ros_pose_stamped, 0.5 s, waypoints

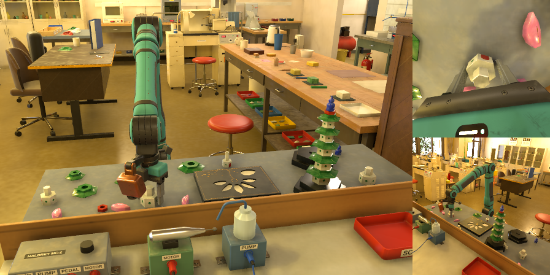R 656 46 20, 0 0 -100, 45 89 0, 65. Camera 1660 185 619, -93 3 -37, 4 100 0
pose: {position: {x: 0.6561, y: 0.0458, z: 0.0202}, orientation: {x: -0.233, y: -0.972, z: 0.000, w: 0.001}}
gripper: {position: 0.0648}

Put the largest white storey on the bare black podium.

pose: {position: {x: 0.6560, y: 0.0460, z: 0.0301}, orientation: {x: -0.234, y: -0.972, z: 0.000, w: 0.001}}
gripper: {position: 0.0408}
